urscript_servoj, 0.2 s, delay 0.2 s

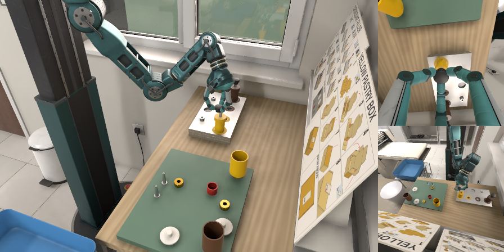R joints -31 29 109 -38 -110 -141, 483 167 179, 0 -1 -100, -86 50 -1, 26, tips 0 -21 152, 18 10 152, -20 11 152. Torso joints 740. Base. Camera 793 -720 810, -35 71 -61, 90 44 -1
servoj([-0.5412, 0.4993, 1.8952, -0.6549, -1.9277, -2.4589])
rq_move(210)
set_thumb([0.000, -0.021, 0.152])
set_index([0.018, 0.010, 0.152])
set_middle([-0.020, 0.011, 0.152])
set_torso([0.740])
set_base([0.000, 0.000, 0.0000])

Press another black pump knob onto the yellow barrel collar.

servoj([-0.5911, 0.5155, 1.8313, -0.6419, -1.8969, -2.4171])
rq_move(236)
set_thumb([0.000, -0.006, 0.145])
set_index([-0.002, -0.001, 0.141])
set_middle([0.000, 0.000, 0.142])
set_base([0.000, 0.000, -0.0002])
